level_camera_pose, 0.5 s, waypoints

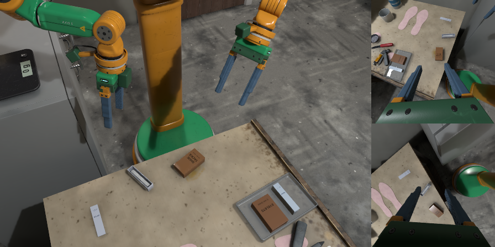R -178 593 502, -12 98 -14, 21 16 96, 63. L 112 570 545, -37 81 -46, -77 1 63, 59. Camera 1360, 0 78 62, 100 0 0
R456648375488598486521516596063 L528643386463581454423501563059

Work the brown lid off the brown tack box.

R453648367488597478483520597060 L505645370462586465433500574059
